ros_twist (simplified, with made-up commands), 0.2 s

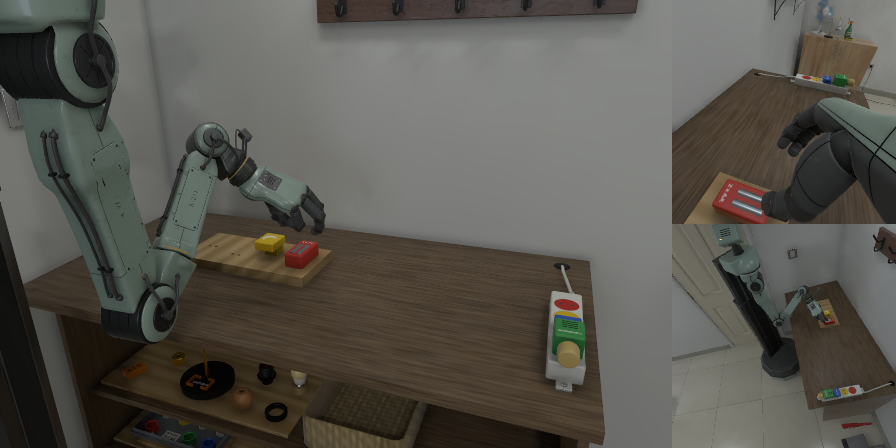R 442 268 943, 32 35 -88, 75 -66 1, 62, tips 19 15 148, 30 97 150, 8 97 150, -13 48 80. Base. Camera 223 -778 1347, 26 90 -36, 96 -29 -3

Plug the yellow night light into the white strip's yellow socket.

twist: {linear: {x: -0.152, y: 0.173, z: 0.000}, angular: {x: 0.19, y: -0.20, z: 0.02}}
gripper: {position: 0.062}
thumb: {thumb_x: 0.000, thumb_y: 0.000, thumb_z: 0.000}
index: {index_x: 0.000, index_y: 0.000, index_z: 0.000}
middle: {middle_x: 0.000, middle_y: 0.000, middle_z: 0.000}
ring: {ring_x: 0.000, ring_y: 0.000, ring_z: 0.000}
cmd_vel: {linear: {x: 0.000, y: 0.000}, angular: {z: 0.00}}
